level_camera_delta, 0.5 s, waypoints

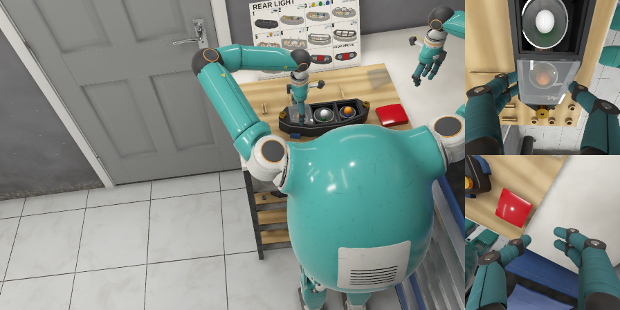R 512 1055 1072, 0 100 0, 77 0 64, 36, tips 0 -27 145, 12 26 147, -12 26 147. L 98 1125 1035, 0 100 1, 4 1 -100, 73, tips 0 48 146, 12 -42 147, -12 -42 146. Base. Camera 2099, -10 79 61, 99 12 0

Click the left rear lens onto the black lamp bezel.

R500500500500500501501t500500500i500499500m500499499 L500506500500500500509t500505500i500495500m500495500 B500500500
